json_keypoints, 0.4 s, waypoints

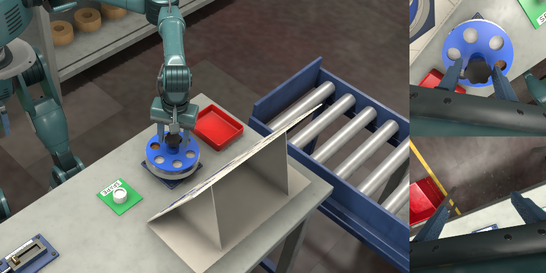R 394 -134 171, 0 0 -100, 0 100 0, 110. L 572 285 104, -1 0 -100, -72 -69 0, 52. Base. Camera 1363 -247 1151, -53 43 -73, 56 83 7
{"right": {"points": [394.3, -134.3, 290.5, 394.3, -199.3, 170.5, 394.3, -69.3, 170.5]}, "left": {"points": [572.4, 284.8, 224.0, 545.7, 260.1, 104.1, 597.4, 309.8, 103.8]}, "base": [0.0, 0.0, 0.000]}

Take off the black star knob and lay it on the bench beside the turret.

{"right": {"points": [394.3, -134.2, 290.5, 394.3, -199.2, 170.5, 394.3, -69.2, 170.5]}, "left": {"points": [571.8, 284.3, 223.3, 535.7, 289.0, 103.5, 607.0, 281.3, 103.2]}}
